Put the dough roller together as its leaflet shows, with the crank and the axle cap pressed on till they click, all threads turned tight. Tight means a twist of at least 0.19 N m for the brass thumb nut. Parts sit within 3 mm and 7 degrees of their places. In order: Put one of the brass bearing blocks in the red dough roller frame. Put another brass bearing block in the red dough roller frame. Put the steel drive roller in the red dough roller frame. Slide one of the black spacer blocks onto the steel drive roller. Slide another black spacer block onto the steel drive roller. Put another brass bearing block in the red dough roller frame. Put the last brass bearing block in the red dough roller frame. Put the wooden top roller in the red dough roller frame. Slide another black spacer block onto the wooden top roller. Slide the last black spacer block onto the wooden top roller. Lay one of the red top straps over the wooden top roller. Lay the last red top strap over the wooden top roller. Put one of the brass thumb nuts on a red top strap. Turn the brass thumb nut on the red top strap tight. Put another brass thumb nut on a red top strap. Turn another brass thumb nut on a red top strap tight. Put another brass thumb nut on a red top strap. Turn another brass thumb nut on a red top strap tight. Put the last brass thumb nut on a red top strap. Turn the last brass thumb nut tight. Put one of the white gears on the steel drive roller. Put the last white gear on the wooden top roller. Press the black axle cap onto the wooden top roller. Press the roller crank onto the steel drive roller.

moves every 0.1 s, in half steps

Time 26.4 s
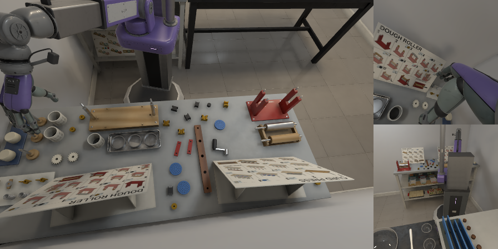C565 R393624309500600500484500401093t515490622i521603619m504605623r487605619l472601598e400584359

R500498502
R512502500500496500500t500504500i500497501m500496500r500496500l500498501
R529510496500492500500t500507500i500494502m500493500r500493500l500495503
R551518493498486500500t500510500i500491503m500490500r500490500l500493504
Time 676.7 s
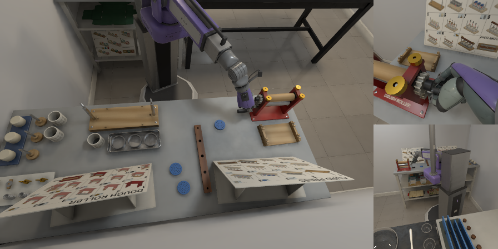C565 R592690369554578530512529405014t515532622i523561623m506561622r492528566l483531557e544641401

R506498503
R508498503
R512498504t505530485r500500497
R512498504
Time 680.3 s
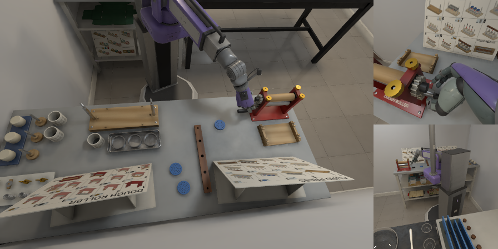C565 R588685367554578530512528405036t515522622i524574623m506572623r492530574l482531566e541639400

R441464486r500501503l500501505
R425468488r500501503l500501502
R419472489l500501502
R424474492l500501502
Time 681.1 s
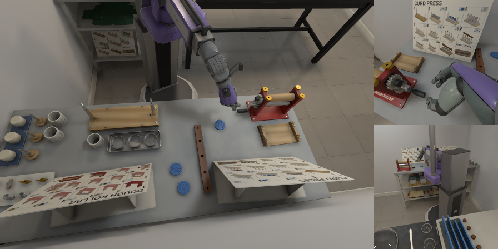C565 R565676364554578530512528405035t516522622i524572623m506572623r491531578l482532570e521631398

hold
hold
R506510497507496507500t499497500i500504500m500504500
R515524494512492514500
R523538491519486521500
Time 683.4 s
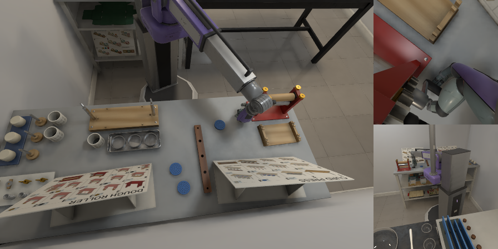C565 R583705367492561579503579439038t515520622i523572623m506573622r491531578l482532570e568648365

Rt500510500i501496500m500491500
R498500502t500504500i500496500m500496500
Rt500503500i500496500
Ri500498500
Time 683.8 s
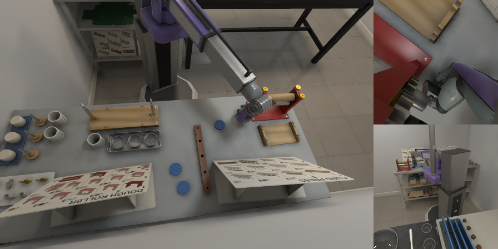C565 R583705368492561579503579439024t515528622i524566623m506567623r491531578l482532570e568649365

Rt501509497i499496499m500495498r500500498l501500500
Rt503523491i498489497m500487495r500499496l501499497
Rt504532484i497482494m499481492r500499496l501499496
Rt504527487m499483493r500499496l501499496
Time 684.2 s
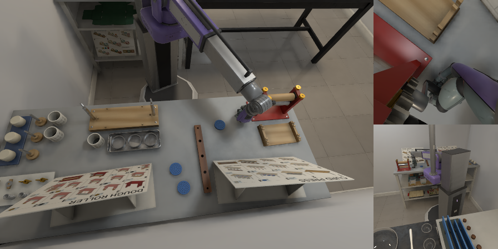C565 R583705368492561579503579439014t515535620i523564622m506564622r492530576l483531567e568649365

Rt504527487i498483495m499483493r500499496l502500496
Rt504526488i499485496m500484494r500499496l501500496
Rt503523489i499486496m500486494r500499496l501500496
Rt502517492i499489497m499489495r500499496l501499496
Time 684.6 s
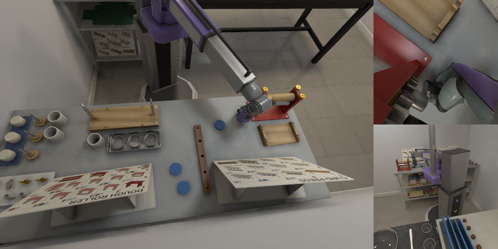C565 R583705368492561579503579439014t515535620i524564623m507564622r492529571l484531562e568649365

Rt501511496i499493498m499492497r500499496l500500496
Rt501507498i499496499m500495498l500500498
Rt500503500i500498500m501498500r500500501l500500501
Rt500501500i500499500m501500500l500500502
Rt500500499i500499500r500501502l500500502
Rt500500499i500500499m500500499
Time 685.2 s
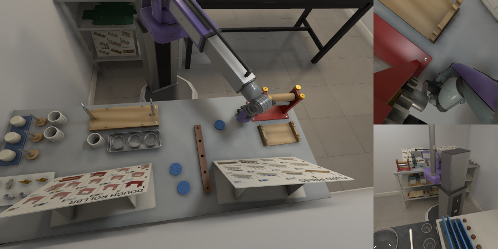C565 R583705368492561579503579439018t515533621i524566623m507566623r492529570l483531560e568649365

Rt500499499m499500499
Rt500497500i500503500m499502500
Rt500493501i500506500m500506500r500500502l500500502
Rt500493501i499507500m500506500r500501503
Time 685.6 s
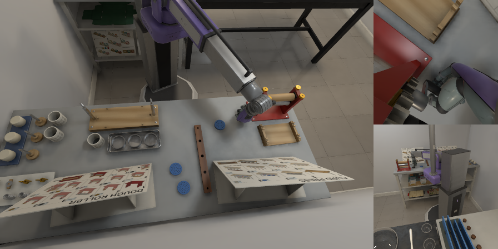C565 R583705368492561579503579439024t515530620i524568623m507569623r492529571l483530561e568649365

Rt500495501i500505500m500503500r499502504l499501508
Rt500497501i500505501r499502505
Ri500505501r500501503l500501503
Ri500506501r500500502l500501502
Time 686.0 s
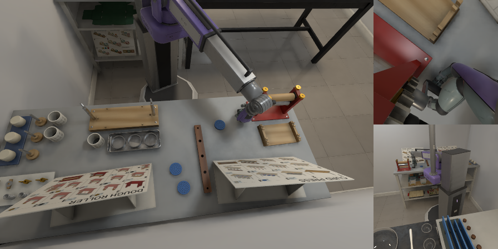C565 R583705368492561579503579439032t515524622i523570623m507571622r491531577l482532568e568649365

Rm499502501l500501502
Ri501507501
Rl500501502
R493496493i501508500
R487486480l500500502
R480476469498500498500i501508500m501500500
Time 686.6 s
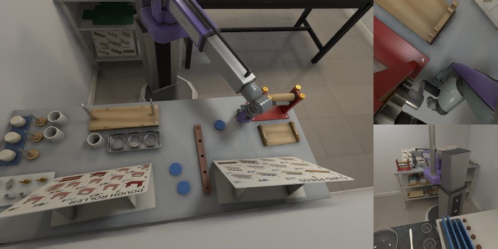C565 R582703365492561579503579439036t515524622i524577623m506573623r491531579l482532570e567648363

R475468464495502493500i500503500m501499500l500500501
R470462472488506484500i500496500
R465460487479510473500i500493500
R463456503471514464500
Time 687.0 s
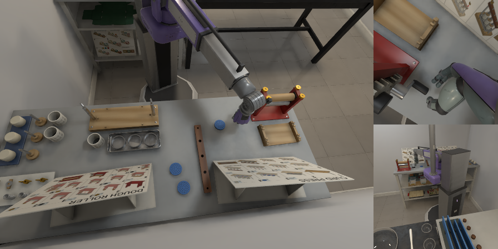C565 R576696360505569572511571431033t515524622i524573623m507572623r491531579l482532570e557641363

R462450513464520457500
R462444515462522456500
R461440517463522459500
R465442517467522463500
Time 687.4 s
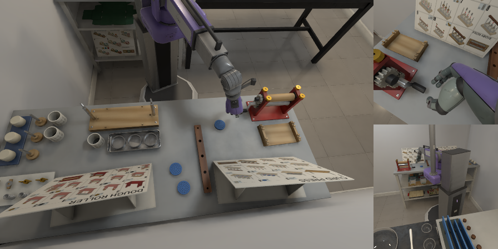C565 R570685362536580548516546412033t515524622i524571623m507572623r491531579l482532570e535633382

R470448516472520470500
R474458513479516477500
R479468509484510484500
R485478506489506488500
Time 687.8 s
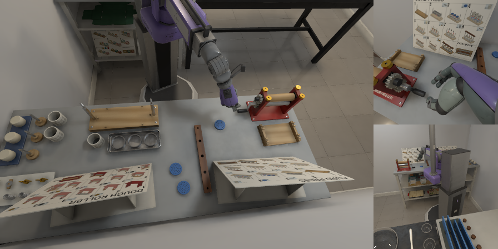C565 R566677364552579532513530405033t515524622i524571623m507572623r491531579l482532570e523630396

hold
R498498500500502498500
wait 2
R498498502
hold
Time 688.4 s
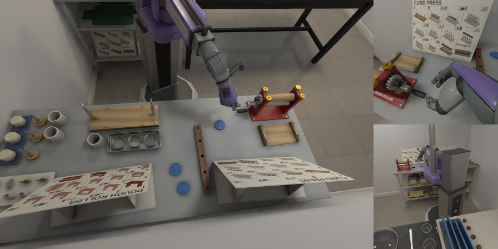C565 R566676364554578531512529405033t515524622i524571623m507572623r491531579l482532570e521630398

R494488501t500496500i499503500m500503500
R484470500t500493500i499507500m500507500
R474448500t500490500i500510500m500509500
R466434501t500489500i500510500m500510500
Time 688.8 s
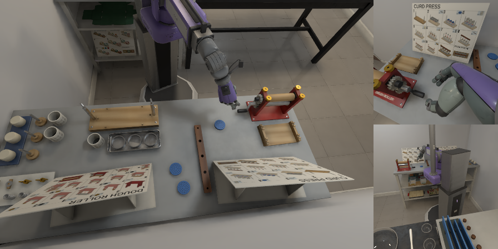C565 R563671364554578530512529405046t515518622i523578623m507578623r491531579l482532570e519626398

R466432501i500507500
R469444502t500496500
R480462501
R490482501
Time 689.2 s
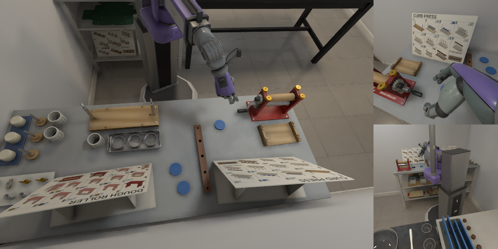C565 R557659364554579530512529405060t515510622i524585623m507585623r491531579l482532570e514617399

hold
hold
hold
hold
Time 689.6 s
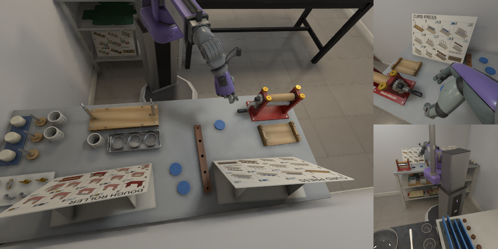C565 R557659364554578531512529405060t515510622i524585623m507585623r491531579l482532570e514616399

hold
hold
hold
hold
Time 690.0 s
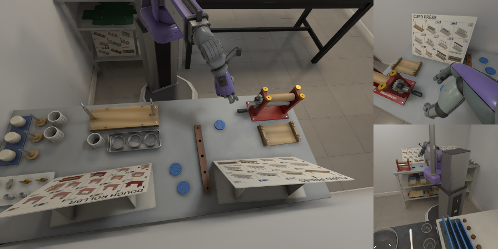C565 R557659364554578531512529405060t515510622i524585623m507585623r491531579l482532570e514616399

done
